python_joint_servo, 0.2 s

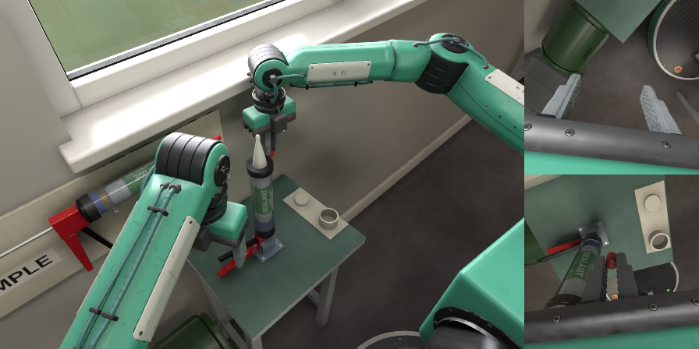R joints 104 0 -89 68 -78 95 -112, 620 105 299, 1 1 -100, 0 -100 -1, 12. L joints 124 73 -97 124 112 -105 0, 415 353 341, 1 -1 -100, -80 -60 0, 72. Torso joints 494. Base. Camera 98 443 844, 60 -36 -71, -55 -83 -5
right.servo_j([1.809, 0.006, -1.562, 1.182, -1.360, 1.660, -1.955])
right.gripper.move(0.012)
left.servo_j([2.159, 1.277, -1.690, 2.169, 1.961, -1.828, 0.006])
left.gripper.move(0.072)
torso.move(0.494)
base.move(0.000, 0.000, 0.000)

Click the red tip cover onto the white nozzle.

right.servo_j([1.873, -0.032, -1.524, 1.132, -1.317, 1.721, -1.979])
right.gripper.move(0.008)
